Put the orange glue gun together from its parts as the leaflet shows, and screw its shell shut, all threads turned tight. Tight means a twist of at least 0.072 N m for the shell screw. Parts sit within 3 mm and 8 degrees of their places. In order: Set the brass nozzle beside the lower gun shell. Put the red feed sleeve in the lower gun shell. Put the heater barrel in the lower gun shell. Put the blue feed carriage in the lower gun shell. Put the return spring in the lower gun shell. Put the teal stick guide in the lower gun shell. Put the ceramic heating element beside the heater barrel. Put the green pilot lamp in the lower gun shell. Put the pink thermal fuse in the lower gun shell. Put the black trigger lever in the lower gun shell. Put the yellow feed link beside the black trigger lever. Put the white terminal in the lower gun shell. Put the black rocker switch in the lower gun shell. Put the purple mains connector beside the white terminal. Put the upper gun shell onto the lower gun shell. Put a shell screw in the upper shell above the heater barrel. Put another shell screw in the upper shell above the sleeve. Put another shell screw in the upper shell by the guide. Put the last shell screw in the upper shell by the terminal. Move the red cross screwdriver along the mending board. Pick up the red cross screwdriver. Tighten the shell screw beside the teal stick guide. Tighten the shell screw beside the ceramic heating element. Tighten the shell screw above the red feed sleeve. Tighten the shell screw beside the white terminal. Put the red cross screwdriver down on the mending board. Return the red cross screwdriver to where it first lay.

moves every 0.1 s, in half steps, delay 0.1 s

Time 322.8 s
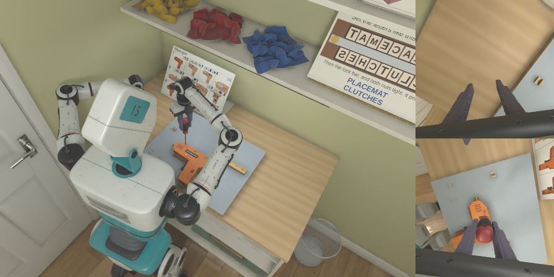C553 R484782482500600500572500570033e531731425 L425814519500600500599500513055e359736484

R500500500500390500500
R500500500502390500500
R500500500500390500500
R500500500500390500500e500502500
R498500500500390500500
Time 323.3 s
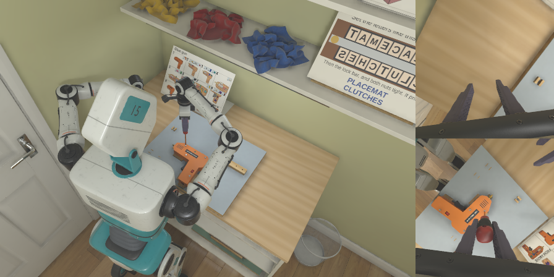C553 R484782482500600500476500597033e531732426 L425814519500600500599500513055e359736484

R500498500500390500500
R500500500500396500500
R500508500500426500500e504504497
R500514500500468502500
R500510500500528500500
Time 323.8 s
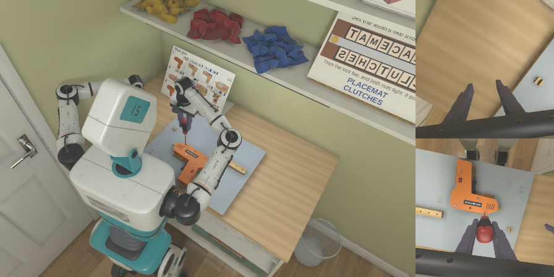C553 R484783482500600500412500547033e531733426 L425814519500600500599500513055e359736484

R500506500500580500500
R500506500500604500500
R500506500500608500500e502496498
R500506500500608500500
R500506502500608500500
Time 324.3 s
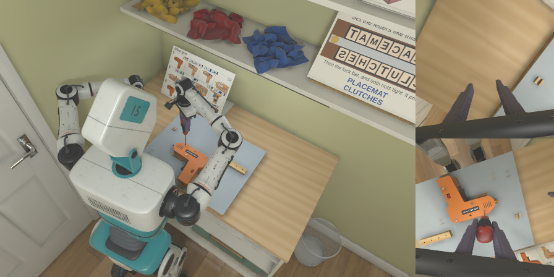C553 R484783482500600500469500595033e531733426 L425814519500600500599500513055e359736484

R500506502500608500500e500498500
R500506502500608500500
R500506500500610500500e500494500
R500506500500610500500
R500506500500608500500
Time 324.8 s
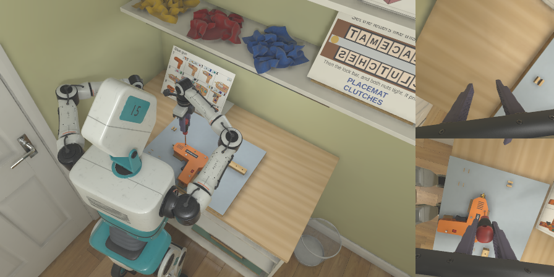C553 R484783482500600500563500577033e531731425 L425814519500600500599500513055e359736484

R500506502500608500500e502494496
R500506502500608500500
R500506500500608500500
R500506500500608500500
R502506500500610500500e502490496
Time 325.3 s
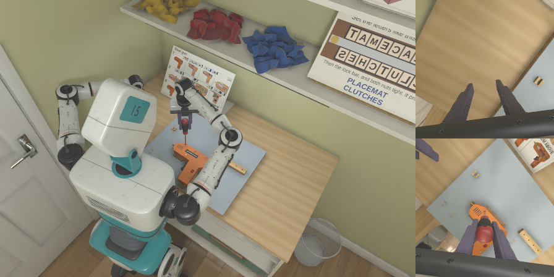C553 R484783482500600500599500489033e531730425 L425814519500600500599500513055e359736484

R502506500500610500500
R500506500500608500500
R500506502500608498500
R500506502500608500500
R502506500500610500500e502492496
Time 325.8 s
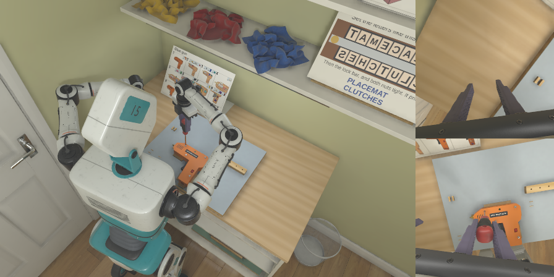C553 R484783482500600500545500411033e531728425 L425814519500600500599500513055e359736484

R502506500500610500500
R500506500500608500500
R500506500500600498500
R500506500500564500500e500492498
R502506500500526500500
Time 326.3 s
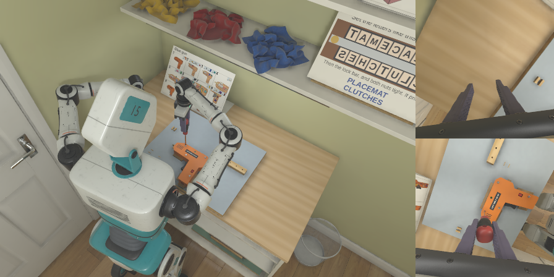C553 R484783482500600500454500411033e531726424 L425814519500600500599500513055e359736484

hold
hold
R500498500500484500500
R500490500500464500500
R500490500500432500500
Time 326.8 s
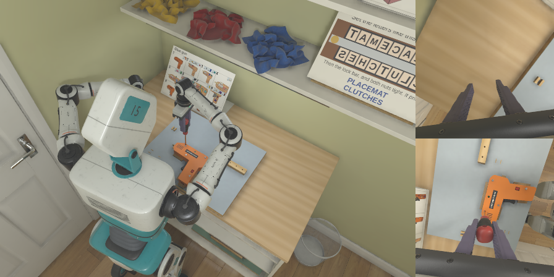C553 R484783482500600500458500409033e531725424 L425814519500600500599500513055e359736484

R500494500500404500500
R500500500500392500500e500506502
R500500500500390500500
R500500500500390500500
R500500500500390500500
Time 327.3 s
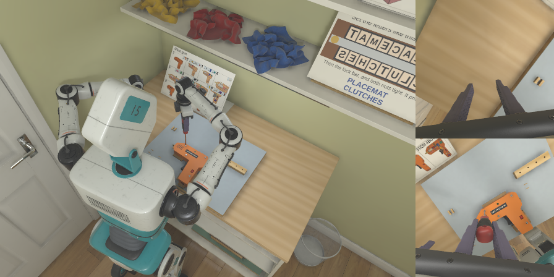C553 R484782482500600500546500411033e531728425 L425814519500600500599500513055e359736484

R500500500500390500500e498500502
R500500500500390500500
R500498500500390500500
R500500500500390500500
R500500500500390500500
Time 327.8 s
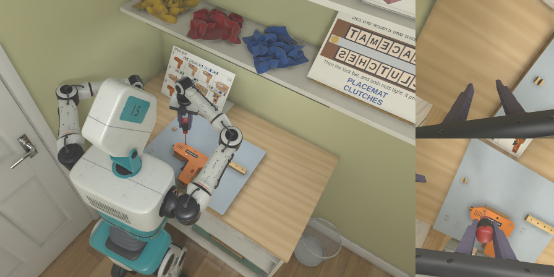C553 R484782482500600500600500494033e531730425 L425814519500600500599500513055e359736484

R500500500500390500500e500502500
R500500500500388500500
R500500500502388500500
R498500500502390500500
R500500500500390500500e498500502
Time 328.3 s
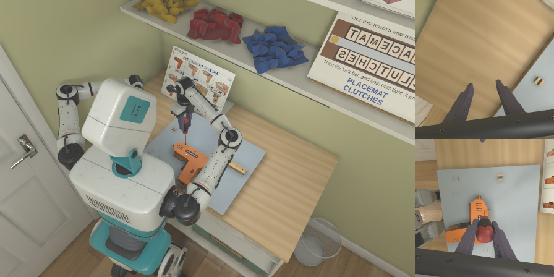C553 R484782482500600500555500583033e531732425 L425814519500600500599500513055e359736484

R500498500500390500500
R500498500502390500500
R500500500502390500500
R500500500500390500500e498500502
R500500500500388500500
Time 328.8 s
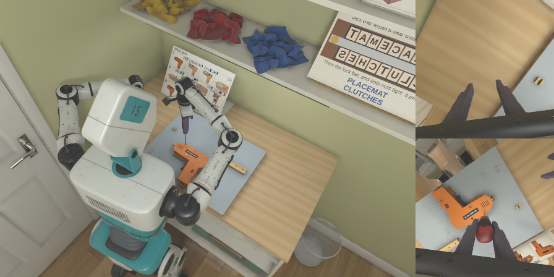C553 R484782482499600500457500590033e531733426 L425814519500600500599500513055e359736484

R500500500500394500500
R500508500500426500500
R500514500
R500510500500528500500
R500506500500574500500e502496498
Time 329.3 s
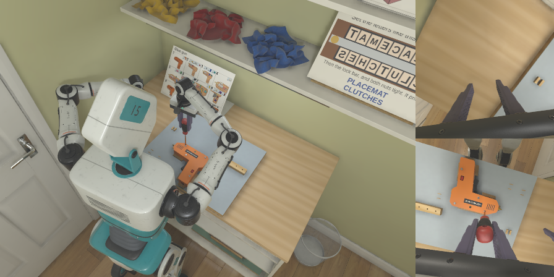C553 R484783482500600500413500549033e531734426 L425814519500600500599500513055e359736484

R500506500500596500500
R500506500500602500500
R500506500500602500500
R500506500500602500500e500494500
R500506502500602500500
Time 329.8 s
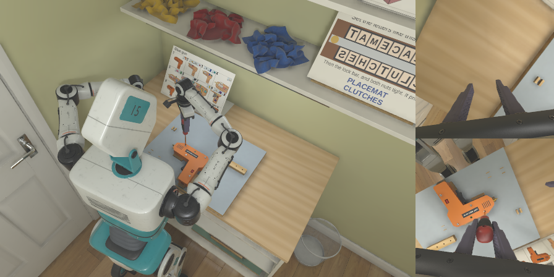C553 R484783482500600500482500598033e531733426 L425814519500600500599500513055e359736484

R500506502500602500500
R500506502500602500500
R500506500500604500500e502494498
R500506500500604500500
R500506500500602500500
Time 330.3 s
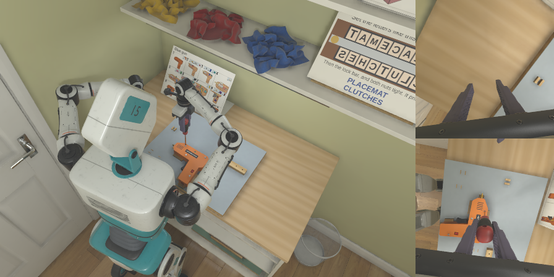C553 R484783482500600500569500572033e531732425 L425814519500600500599500513055e359736484

R502506502500602500500
R502506502500596500500e502494496
R500506500500562500500
hold
R500506502500508500500
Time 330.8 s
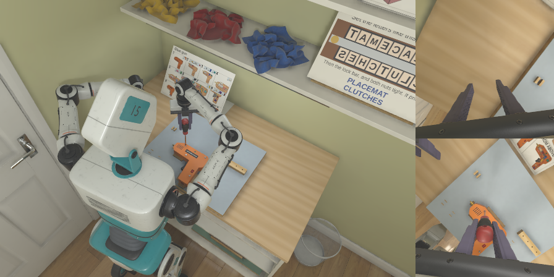C553 R484783482500600500600500509033e531731425 L425814519500600500599500513055e359736484

hold
hold
R502506500502492500500
R502504500502482500500
R500494502500486500500
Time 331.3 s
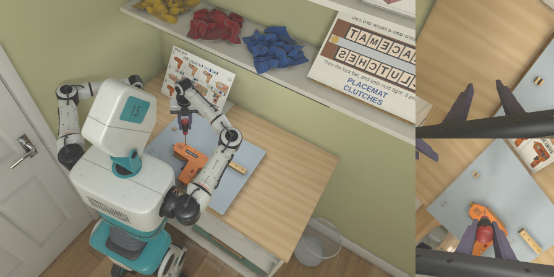C553 R484783482500600500599500513033e531731425 L425814519500600500599500513055e359736484

R500484502500492500500
R500474498500488500500
R501474494500476500500
R501484488500452500500
R502496484500426500500
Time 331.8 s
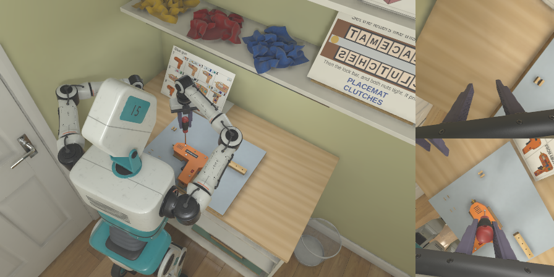C553 R484778481500600500595500531033e531729425 L425814519500600500599500513055e359736484

R502500480500408500500e516490488
R503500478500398500500e516480486
R501498478500394500500e516492488
R503500478500394500500e515506492
R503500478500394500500e515504490
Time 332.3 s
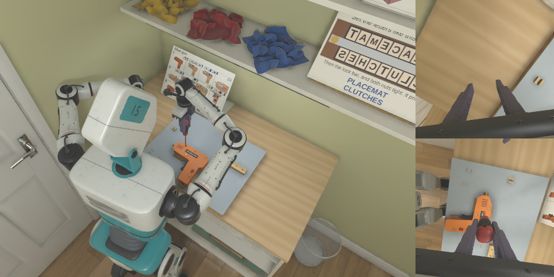C553 R485778476500600500534500594033e535728422 L425814519500600500599500513055e359736484

R503500476500394500500e514490488
R501498476500394500500e514492488
R501498478500394500500e513504492
R502500480498402500500e511512495
R502500482498414500500e509500493
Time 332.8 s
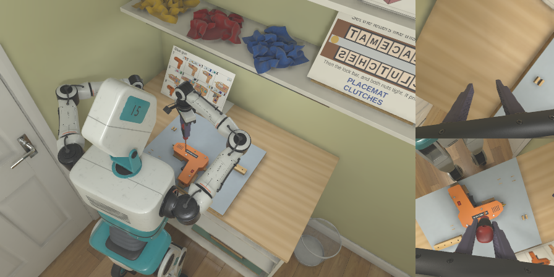C553 R485778470500600500440500580033e539728419 L425814519500600500599500513055e359736484

R500500486500438500500e507484489
R499500492500464500500e505484491
R500502496500484502500
R502504500
R500504500500500500500
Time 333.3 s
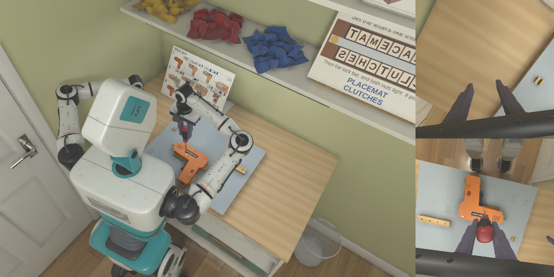C553 R486779467499600500413500550033e540726418 L425814519500600500599500513055e359736484

hold
hold
hold
R500508500
R500514500
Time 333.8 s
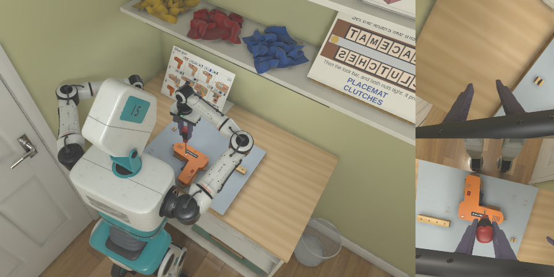C553 R485780467500600500413500550033e540727418 L425814519500600500599500513055e359736484

R500516500
R500514500500508500500
R500508500500546500500
R500504500500586500500e500488496
R500502500500606500500
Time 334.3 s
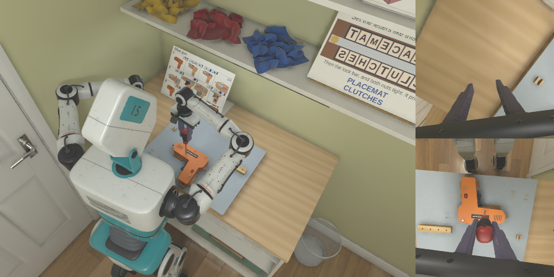C553 R486782467500600500435500576033e541727417 L425814519500600500599500513055e359736484

R500502500500610500500
R500502500500610500500
R500502500500610500500e499482496
R500502500500610500500
R500502500500610500500
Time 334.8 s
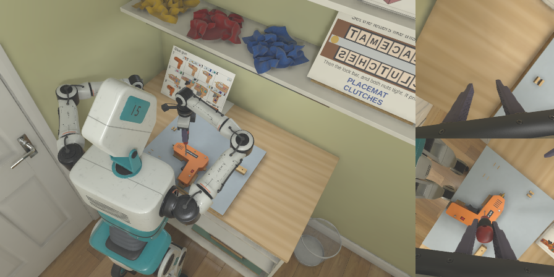C553 R486782467500600500532500595033e541723416 L425814519500600500599500513055e359736484

R500502500500610500500e497482496
R500502500500610500500
R500502500500608500500
R500502502500608500500e495480495
R500502502500610500500
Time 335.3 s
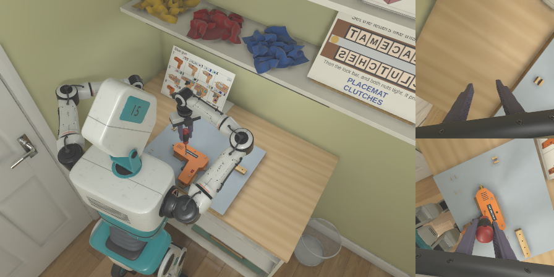C553 R486782467500600500598500522033e540718415 L425814519500600500599500513055e359736484

R500502500500610500500
R500502500500610500500e495480495
R500502500500610500500
R500502500500610500500e493476493
R500502500500610500500
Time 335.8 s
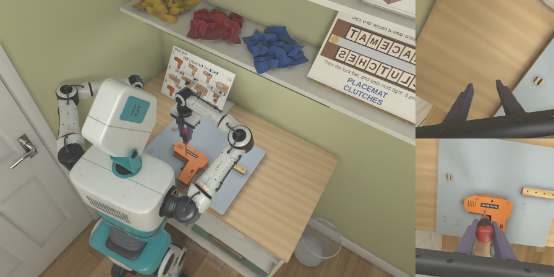C553 R486782467500600500569500427033e538713413 L425814519500600500599500513055e359736484

R500502500500610500500
R500502500500610500500e489476495
R500502500500610500500
R500502500500602500500
R500502500500564500500e490484497
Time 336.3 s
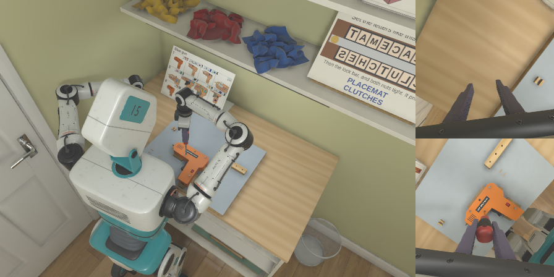C553 R486783467500600500475500403033e536707412 L425814519500600500599500513055e359736484

hold
hold
hold
R500494500500484500500
R500488500500462500500
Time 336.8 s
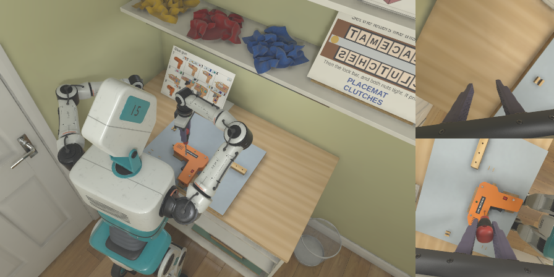C553 R486782467500600500469500405033e535706411 L425814519500600500599500513055e359736484

R500488500500430500500
R500494502500404500500e507518507
R500500502500392500500
R502500500500390500500
R500500500500390500500e507522507
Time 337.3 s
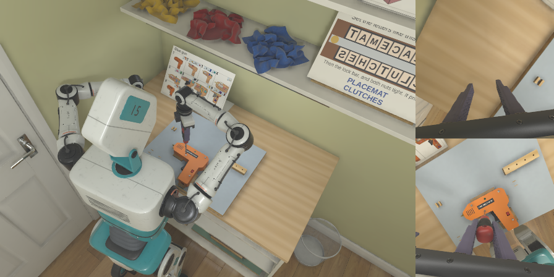C553 R486781467500600500552500414033e538711413 L425814519500600500599500513055e359736484

R500500500500390500500
R500500500500390500500
R500500500500390500500e505520507
R500500500500390500500
R500498500500390500500e503516504
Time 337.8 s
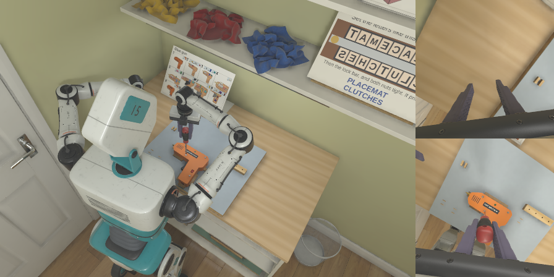C553 R486781467500600500600500501033e540717415 L425814519500600500599500513055e359736484

R500500500500390500500
R500500500500390500500
R500500500500390498500e501514504
R498500500500390500500
R498500500500388500500
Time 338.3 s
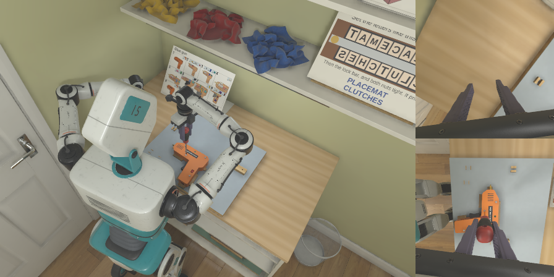C553 R486781467500600500551500586033e540722416 L425814519500600500599500513055e359736484

R500500500500388500500e504514502
R500500498500390500500
R500498500502390500500
R500500500500390500500e502514502
R502500500500390500500
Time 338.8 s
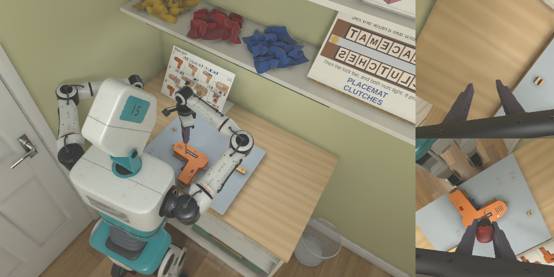C553 R486781467500600500451500587033e540726417 L425814519500600500599500513055e359736484

R500500500500390500500e500512504
R500500500500396500500
R500508500500426500500
R500514500
R500510500500530502500e502498498
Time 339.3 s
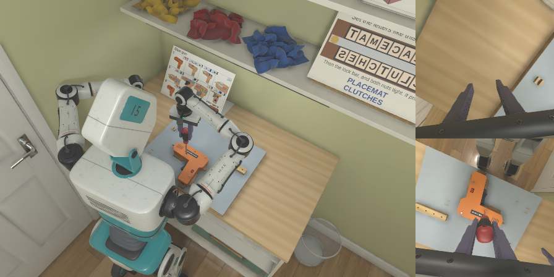C553 R486782467500600500405500531033e541730418 L425814519500600500599500513055e359736484

R500504500500582500500e500486496
R500502500500604500500
R500502500500608500500
R500502500500610500500e498486498
R500502500500610500500
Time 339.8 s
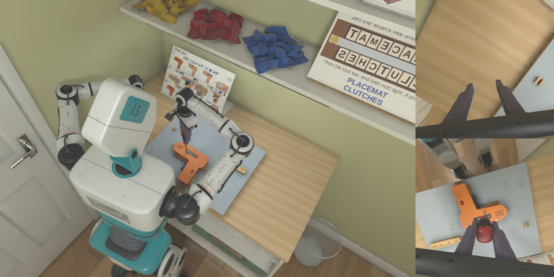C553 R486783467500600500466500594033e541727417 L425814519500600500599500513055e359736484

R500502500500608500500
R500502502500608500500e496484498
R500502502500610500500
R500502500500610500500
R500502500500608500500e499484496
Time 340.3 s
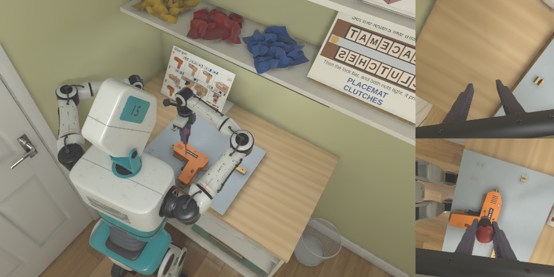C553 R486783467500600500562500578033e541723416 L425814519500600500599500513055e359736484

R500502500500608500500
R500502500500608500500e497480496
R500502500500608500500
R500502500500610500500
R500502502500610500500e495482495
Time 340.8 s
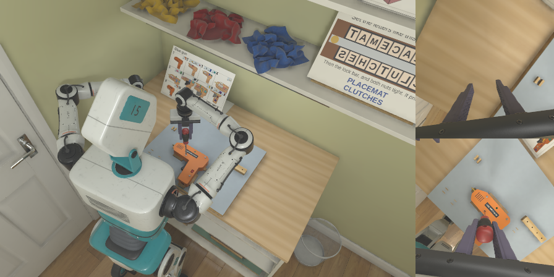C553 R486783467500600500599500487033e540718415 L425814519500600500599500513055e359736484

R500502502500608500500
R500502500500608500500e493476493
R500502500500608500500
R500502500500608500500
R500502500500610500500e491478495
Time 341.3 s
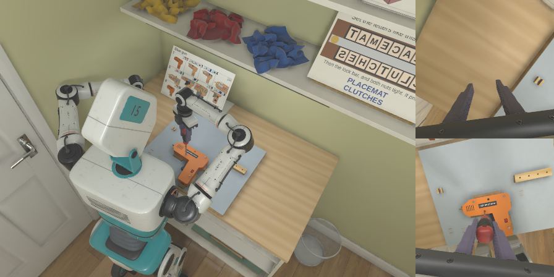C553 R486783467500600500541500409033e538713413 L425814519500600500599500513055e359736484

R500502500500610500500
R500502500500608498500
R500502500500600498500e487476494
R502502500500564500500
hold
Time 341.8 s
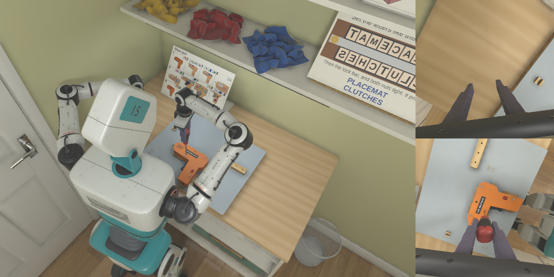C553 R486783467500600500456500410033e536707412 L425814519500600500599500513055e359736484

hold
hold
R500494500500484498500
R500488500500462500500
R500488500500430500500
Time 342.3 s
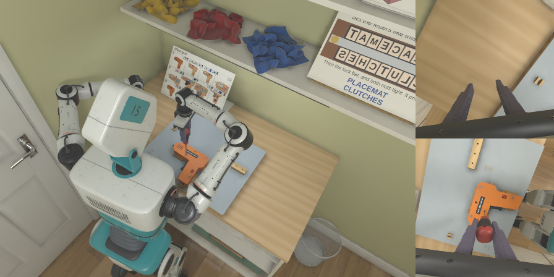C553 R486782467500600500466500406033e536707412 L425814519500600500599500513055e359736484

R500496500500404500500e507516507
R500498502500392500500
R500500502500390500500
R502500500500390500500e507522507
R500500500500390500500
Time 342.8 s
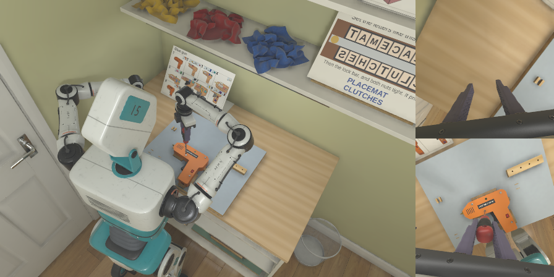C553 R486781467500600500559500419033e538713414 L425814519500600500599500513055e359736484

R500500500500390500500
R500500500500390500500e503518506
R500498500500390500500
R500498500500390500500
R500500500500390500500e503516504
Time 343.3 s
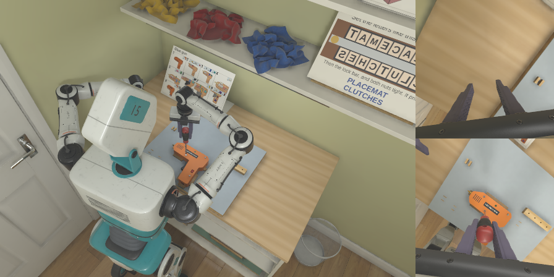C553 R486781467500600500600500510033e540719415 L425814519500600500599500513055e359736484

R500500500500390500500
R500500500500388500500
R498500500500388500500e501516504
R500500500502390500500
R500500500502390500500
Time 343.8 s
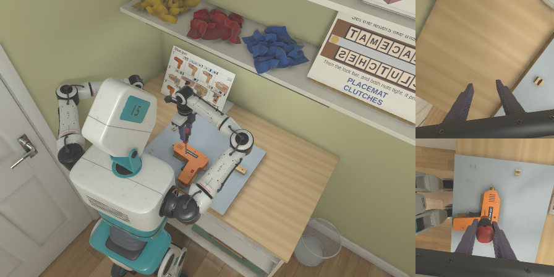C553 R486781467500600500542500591033e540723417 L425814519500600500599500513055e359736484

R500500500500390500500e500510504
R500500500500390500500
R498500500500390500500
R500500500500390500500
R500500500500390500500e500512504
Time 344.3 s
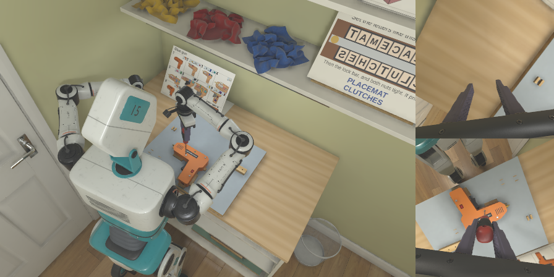C553 R486781467500600500443500582033e540728418 L425814519500600500599500513055e359736484

R500500500500396500500
R500506500502426500500
R500514500500468500500
R500510500500528500500e502500498
R500504500500580500500e500488496
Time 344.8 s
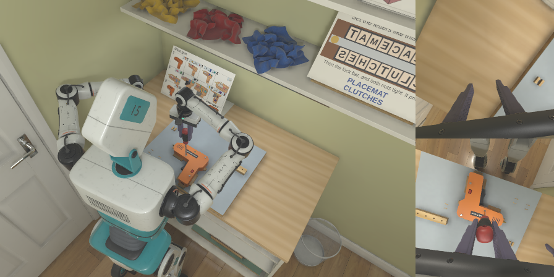C553 R486783467500600500413500550033e541730418 L425814519500600500599500513055e359736484

R500502500500602500500
R500502500500606500500
R500502500500606500500e500486496
R500502500500606500500
R500502500500606500500
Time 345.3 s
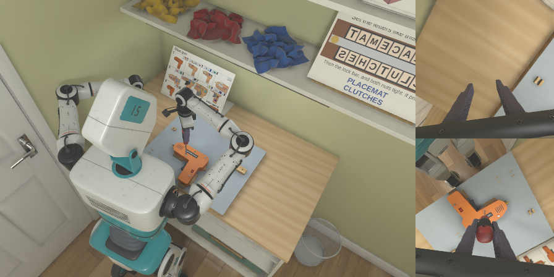C553 R486783467500600500494500600033e541726417 L425814519500600500599500513055e359736484

R500502500500606500500e500488496
R500502500500606500500
R500502500500606500500e499484496
R500502502500606500500
R500502502500606500500
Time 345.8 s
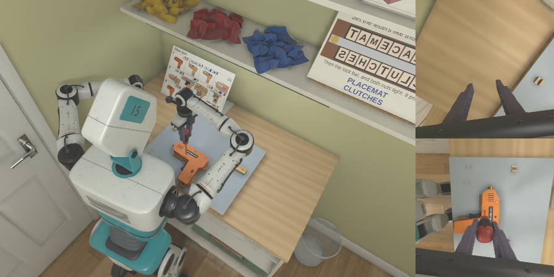C553 R486783467500600500580500559033e540723416 L425814519500600500599500513055e359736484

R500502500500606500500e499482494
R500502500500606500500
R500502500500606500500
R500502500500606500500e497480494
R500502500500606500500
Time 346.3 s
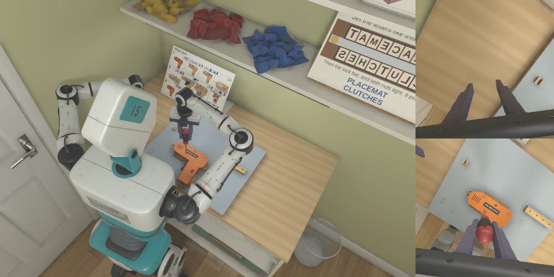C553 R486783467500600500594500465033e540718415 L425814519500600500599500513055e359736484

R500502500500606498500
R500502500500606498500e493478495
R502502500500606500500
R502502500500606500500
R500502500500606500500e491478495
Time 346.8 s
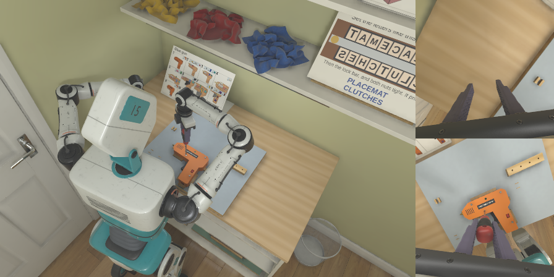C553 R486783467499600500521500402033e538713413 L425814519500600500599500513055e359736484

R500502500500606498500
R500502500500598498500
R500502500500562500500
R502502500500522500500
hold
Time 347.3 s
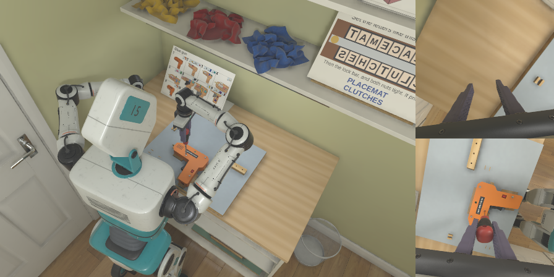C553 R486783467500600500455500411033e537709412 L425814519500600500599500513055e359736484

hold
R500494500500484500500
R500488500500462500500e498498502
R500488500500430500500e501506504
R500494500500404500500e505518507
